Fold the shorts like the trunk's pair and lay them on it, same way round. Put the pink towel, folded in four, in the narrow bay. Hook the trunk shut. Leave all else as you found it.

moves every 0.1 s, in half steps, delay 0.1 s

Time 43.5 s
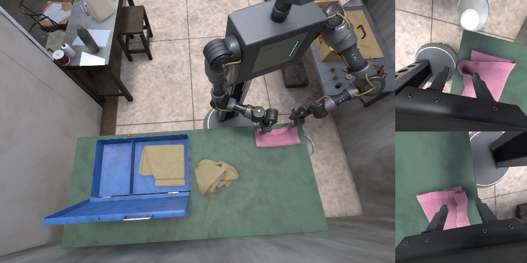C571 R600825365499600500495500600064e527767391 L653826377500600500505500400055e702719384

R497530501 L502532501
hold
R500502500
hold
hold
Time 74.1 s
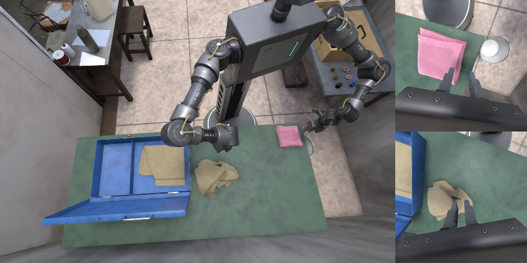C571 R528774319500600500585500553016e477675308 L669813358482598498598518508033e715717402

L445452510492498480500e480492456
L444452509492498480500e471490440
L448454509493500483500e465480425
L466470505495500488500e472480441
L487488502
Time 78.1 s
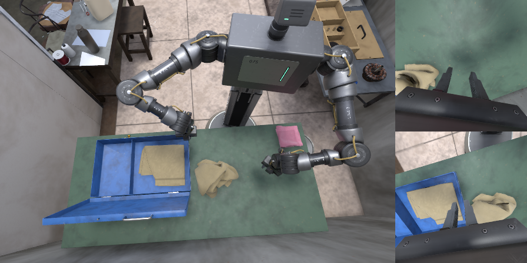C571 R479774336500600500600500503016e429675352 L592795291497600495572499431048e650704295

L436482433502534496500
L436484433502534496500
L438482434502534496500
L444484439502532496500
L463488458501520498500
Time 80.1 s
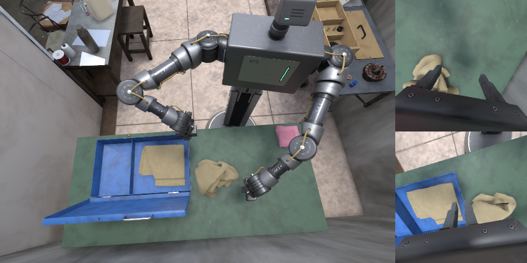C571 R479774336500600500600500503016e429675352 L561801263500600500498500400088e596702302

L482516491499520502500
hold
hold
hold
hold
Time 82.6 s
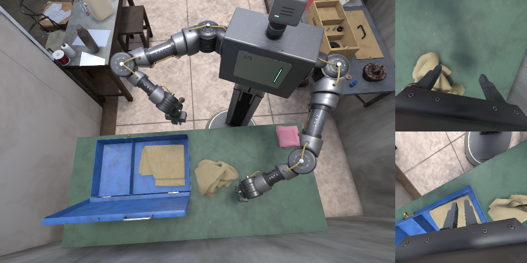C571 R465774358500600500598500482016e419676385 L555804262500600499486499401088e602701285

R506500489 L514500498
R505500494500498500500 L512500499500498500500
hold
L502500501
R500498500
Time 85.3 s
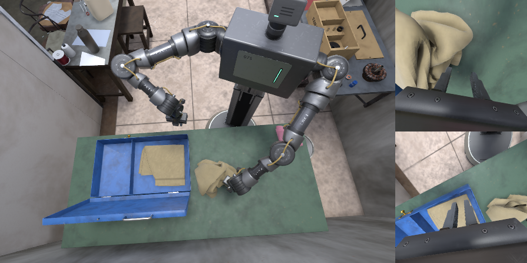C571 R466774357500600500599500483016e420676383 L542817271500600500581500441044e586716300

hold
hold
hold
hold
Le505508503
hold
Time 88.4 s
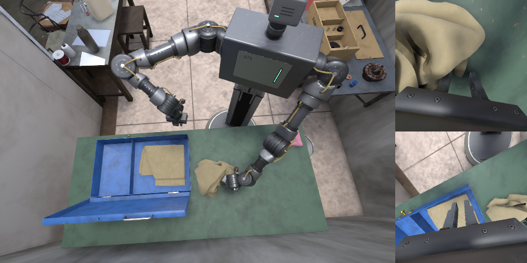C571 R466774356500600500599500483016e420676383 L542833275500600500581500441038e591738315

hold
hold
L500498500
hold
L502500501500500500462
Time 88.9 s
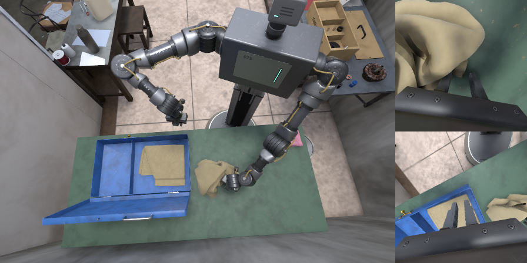C571 R466774356500600500599500483016e420676383 L541833275500600500581500441038e591738315

L500500500
hold
hold
hold
hold
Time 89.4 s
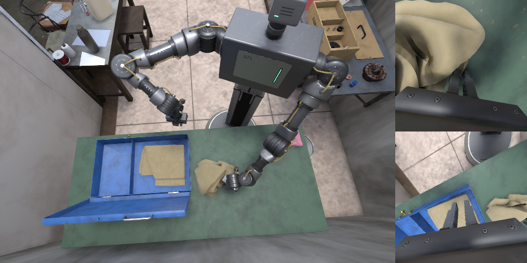C571 R466774356500600500599500483016e420676383 L541833275500600500581500441003e591738315

hold
hold
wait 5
Le489484487
Le479470480
Le473462479
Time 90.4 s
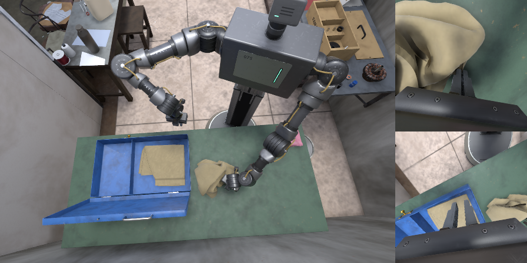C571 R466774357500600500599500483016e420676383 L541833275500600500581500441003e591737314

Le467464485
R501500498500498500540 L503496499e475470487
R505500494496492500540 L513486498e509490482
R509500487493488501540 L527476496e545508478
R510498485490484502540 L534472495e561516478
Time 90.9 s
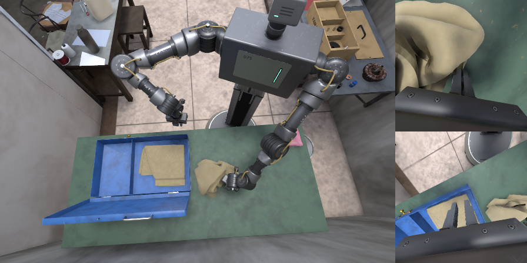C571 R466774356500600499599500485023e420676383 L542832275500600500581500441003e586730310

R511498483490484502540 L536472496
R512500486490484502540 L533472497
R514500482488482501540 L531466496500502500500
R520496474483478498540 L535448498495508504500
R528494467480474494529 L541430499494516508500
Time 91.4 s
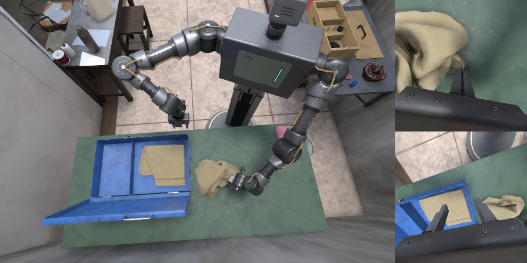C571 R469774352500600490600500499070e420677382 L550825274500600499581500441003e601734305

R534492466479472493500 L546422502491518509500
R536492465476472494500 L547418500490518511500e585494479
R536492465476472494500 L546418499490518511500e589466458
R535494467477472492500 L545420501491520509500e590444448
R535494464479472493500 L546422503493520510500e587436450
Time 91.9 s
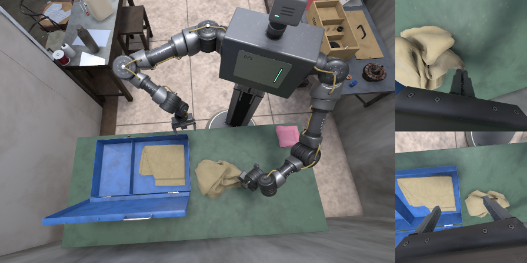C571 R477773343509596473597498523099e419681386 L561805273491599491572500430003e624734300

R535494464479472493500 L545420505493520510500e584438460
R536492465476472494500 L546418503493520510500e582438468
R537490467477472492500 L543416504493518510500e577428470
R538490470479476489500 L532410508492518511500e571414467
R535488471481480485500 L519404512494518512500e562402467
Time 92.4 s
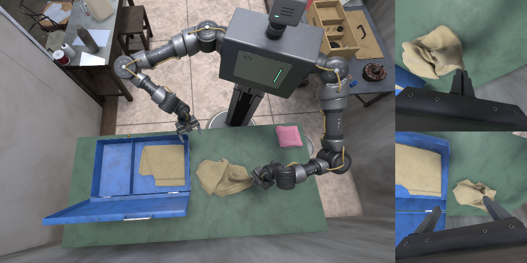C571 R486771334522589459589499546099e418686390 L572786274481597485560500420003e645719291

R535488471481482484500 L513400514495518513500e556394470
R535486471480482483500 L511396513495518513500e553388476
R538488470480482483500 L516396513495518513500e553388485
R535486471479482484500 L516396513495518513500e550394495
R537486472481480485500 L515396515495518513500e556414504
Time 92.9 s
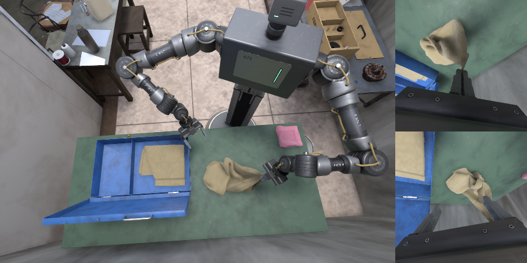C571 R495768327540577451579497561099e418692395 L577761277468593483547500412003e659693284

R536486474481482484500 L513396514495518513500e550436512
R536486474481482484500 L513398514495518513500e550448517
R536486474481482484500 L514396512494518515500e552450522
R535486471481480484500 L513396514494518515500e552450525
R533488476483484485500 L513408514494516512500
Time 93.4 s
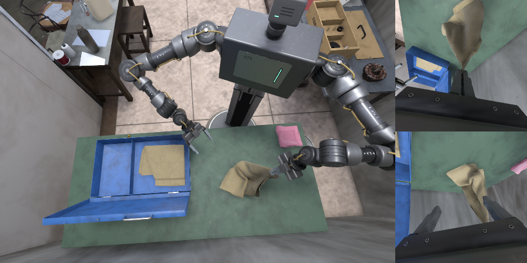C571 R504765320558562447568499573099e419697394 L581736281456588485534501406003e672677287

R518492487489490492500 L509446509
hold
L498496499
hold
R500500500
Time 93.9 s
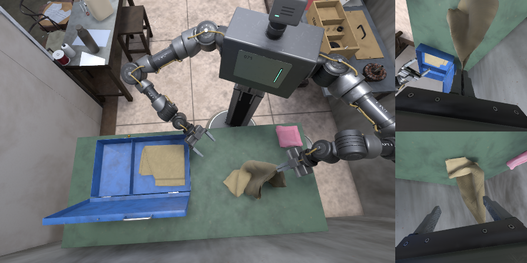C571 R508763317566554448562500579099e421699393 L583724282450585486527500404003e678671290

hold
hold
hold
hold
L499500502500502500500
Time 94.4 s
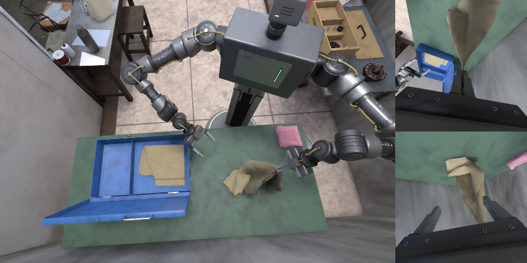C571 R508763317566554448562500579099e421699393 L583724282450585485527500404003e678671290

hold
hold
hold
hold
L500498500
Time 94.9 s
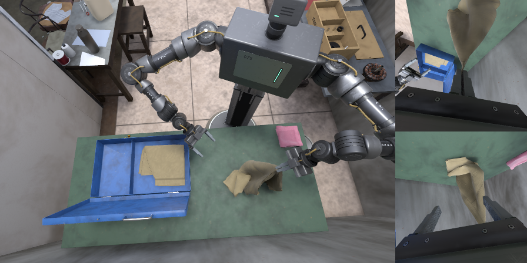C571 R508763317566554448562500579099e421699393 L583724282450585486527500404003e678671290

hold
hold
hold
hold
hold
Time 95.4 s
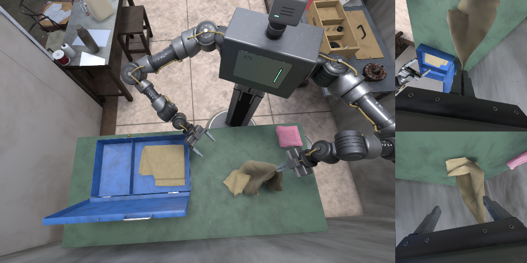C571 R508763317566554448562500579099e421699393 L583724282450585486527500404003e678671290

hold
hold
hold
hold
hold
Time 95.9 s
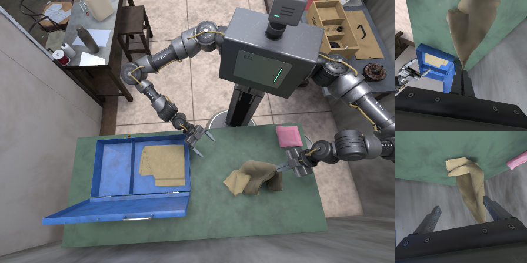C571 R508763317566554448562500579099e421699393 L583724282450585486527500404003e678671290

hold
hold
R500490500499498497500 L501468507501508507500
R498478499499494497500 L501436512502518514500
R498470499497492496500 L502418517501524516500
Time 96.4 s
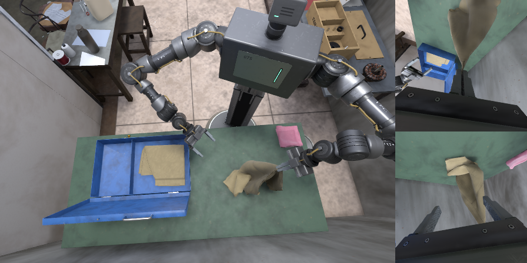C571 R508762316567553448561500579099e421699393 L583721283447584488524501403003e679671291

R501468498497492496500 L502416517501524516500
R501470498498494495500 L501416516501524516500
R499470497497494494500 L501418516502524517500
R496472498497492494500 L501418516502524517500
R496472498497492496500 L501418516502522517500
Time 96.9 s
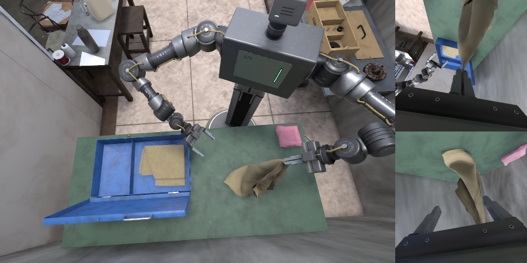C571 R508755316572549451556500583099e419696393 L583700287435576501503503400003e686666296

R498470499497494496500 L501416516500524518500e515480515
R500470500497494496500 L502418517500524518500e513482514
R498470499497492494500e496482498 L504418518502524517500e511484510
R499470497497492494500 L502418517502522517500
R497470496497492496500 L502418514501522516500
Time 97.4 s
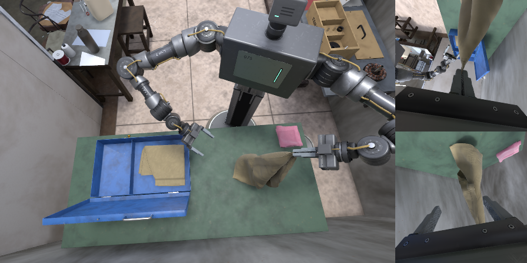C571 R507747315577545455551500586099e418692394 L584680291426565515483503402003e690662300

R498472499497492496500 L503418515501524516500
R498470499497494496500 L504418518502524517500
R498472499497494496500 L502422517502522517500
R500480500497496496500 L502448513501514512500
hold
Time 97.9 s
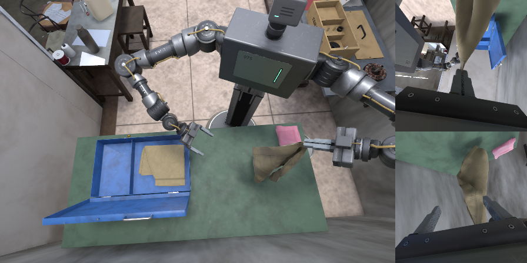C571 R507740315581542458546500589099e418689394 L585660294422555530464500407002e688658299

hold
R500500500
hold
hold
hold
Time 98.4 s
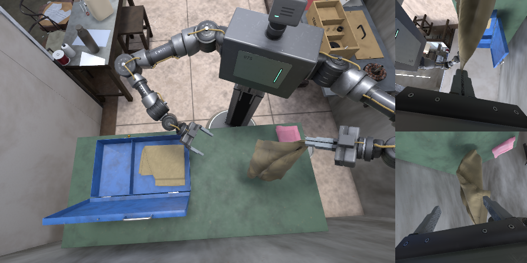C571 R507740315581541459545500589099e418689394 L585659295422554531463500407003e688657299

hold
hold
hold
L500498500
hold
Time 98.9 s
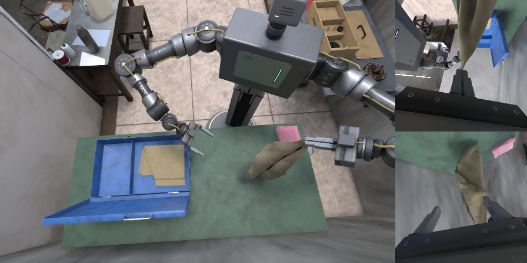C571 R507740315581541459545500589099e418689394 L585659295422554531463500407002e688657299

hold
hold
hold
hold
hold
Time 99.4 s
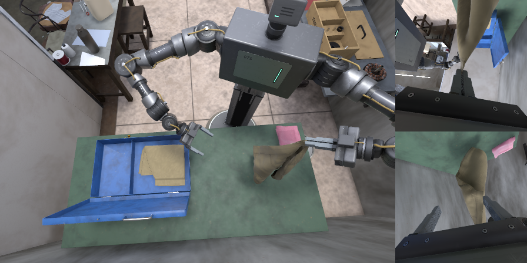C571 R507740315581541459545500589099e418689394 L585659295422554531463500407002e688657299

hold
hold
hold
hold
hold
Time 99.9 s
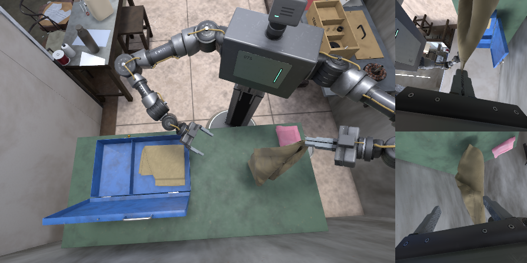C571 R507740315581541459545500589099e418689394 L585659295422554531463500407002e688657299

hold
hold
hold
hold
hold
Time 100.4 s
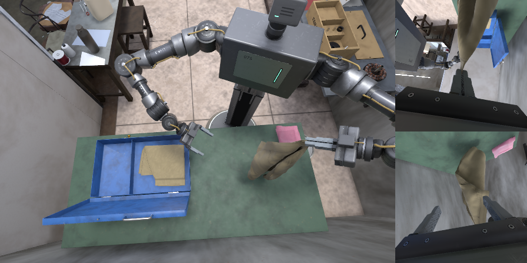C571 R507740315581541459545500589099e418689394 L585659295422554531463500407002e688657299

hold
hold
hold
hold
hold
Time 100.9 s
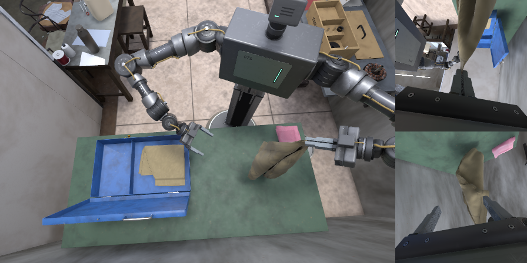C571 R507740315581541459545500589099e418689394 L585659295422554531463500407002e688657299

hold
hold
hold
hold
hold
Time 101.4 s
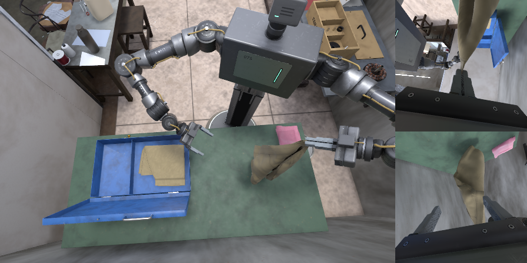C571 R507740315581541459545500589099e418689394 L585659295422554531463500407002e688657299

hold
hold
hold
hold
hold
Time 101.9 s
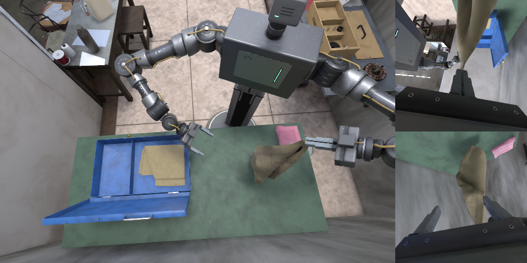C571 R507740315581541459545500589099e418689394 L585659295422554531463500407002e688657299

hold
hold
hold
hold
hold
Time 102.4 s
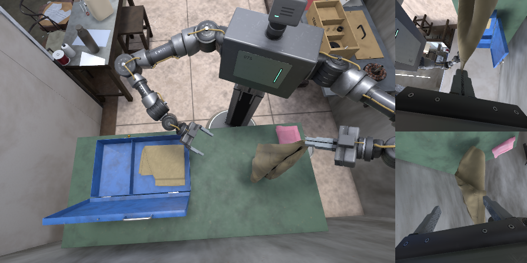C571 R507740315581541459545500589099e418689394 L585659295422554531463500407002e688657299

hold
hold
hold
hold
hold
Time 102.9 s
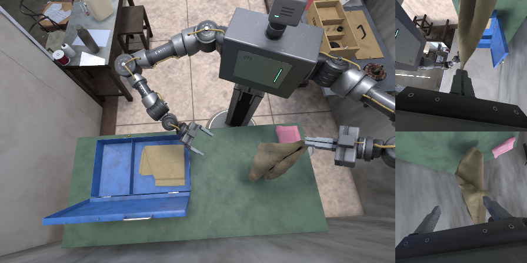C571 R507740315581541459545500589099e418689394 L585659295422554531463500407002e688657299

hold
hold
hold
hold
hold
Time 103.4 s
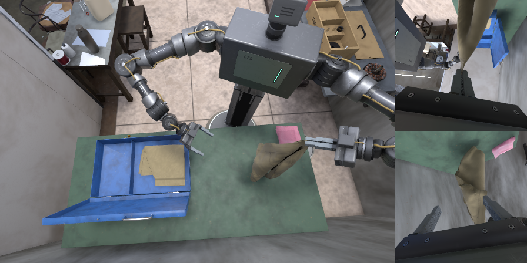C571 R507740315581541459545500589099e418689394 L585659295422554531463500407002e688657299

hold
hold
hold
hold
hold
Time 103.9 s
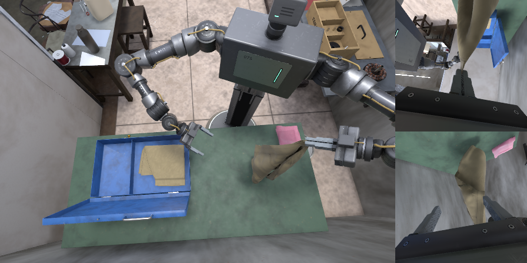C571 R507740315581541459545500589099e418689394 L585659295422554531463500407002e688657299

hold
hold
hold
hold
hold
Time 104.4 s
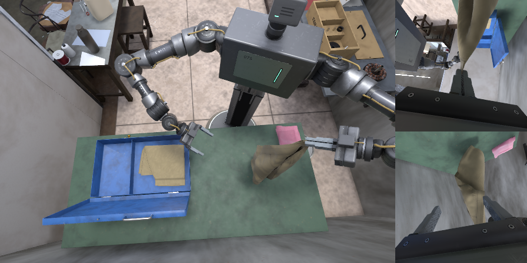C571 R507740315581541459545500589099e418689394 L585659295422554531463500407002e688657299

hold
hold
hold
hold
hold
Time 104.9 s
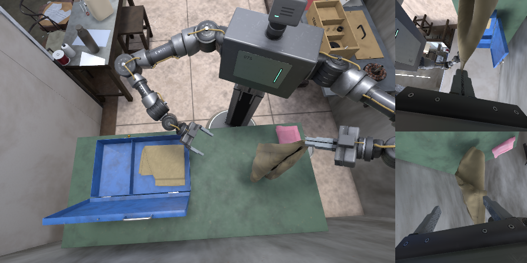C571 R507740315581541459545500589099e418689394 L585659295422554531463500407002e688657299

hold
hold
hold
hold
hold
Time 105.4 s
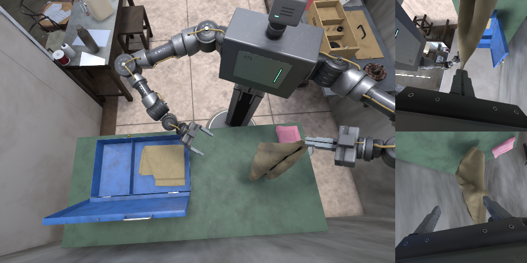C571 R507740315581541459545500589099e418689394 L585659295422554531463500407002e688657299

hold
hold
hold
hold
hold
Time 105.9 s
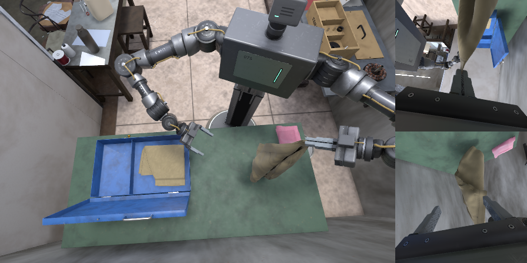C571 R507740315581541459545500589099e418689394 L585659295422554531463500407002e688657299

hold
hold
hold
hold
hold
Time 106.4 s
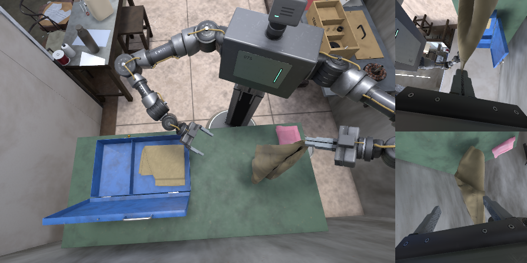C571 R507740315581541459545500589099e418689394 L585659295422554531463500407002e688657299

hold
hold
hold
hold
hold
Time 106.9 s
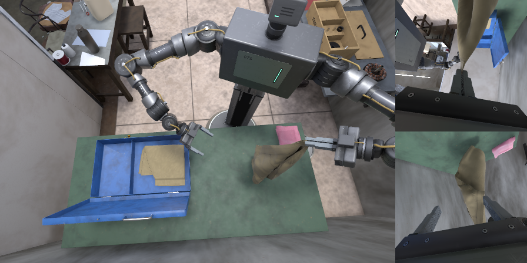C571 R507740315581541459545500589099e418689394 L585659295422554531463500407002e688657299

hold
hold
hold
hold
hold
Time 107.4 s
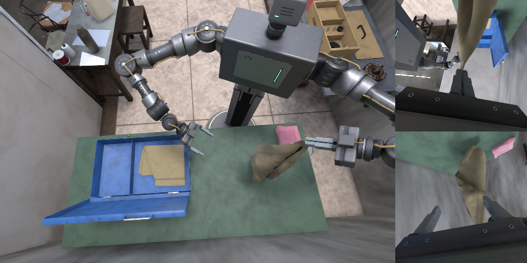C571 R507740315581541459545500589099e418689394 L585659295422554531463500407002e688657299

hold
hold
hold
hold
hold
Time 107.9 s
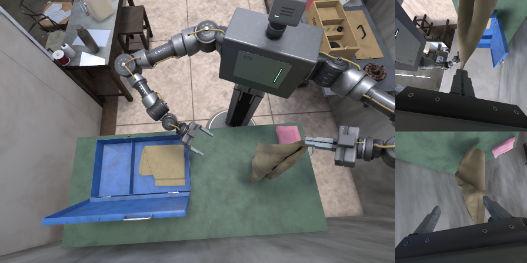C571 R507740315581541459545500589099e418689394 L585659295422554531463500407002e688657299

hold
hold
hold
hold
hold
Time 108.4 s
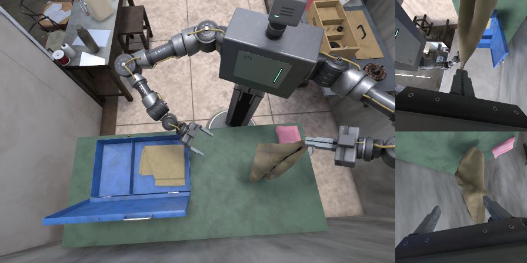C571 R507740315581541459545500589099e418689394 L585659295422554531463500407002e688657299

hold
R502502501498502499500 L493498496500492500500
R503504499499504497500 L487498491500484500500
R503504499497504496500 L483500489499480502500
R503504499497506496500 L483498489499480502500
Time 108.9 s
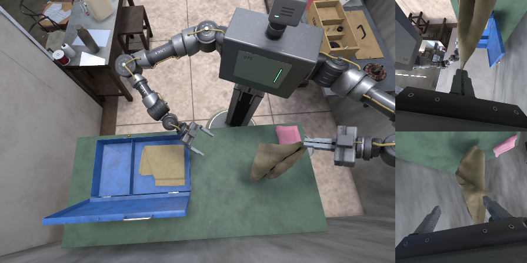C571 R507740315581540457547500588099e418690394 L583659293420554525470500405003e688657299

R503504499497506496500 L485498490500480500500
R504504500497506496500 L486498488500478500500
R503504499497506496500 L484498487500478500500
R503504499497506496500 L484498487499478502500
R503504499497506496500 L485498490499478502500e499492502
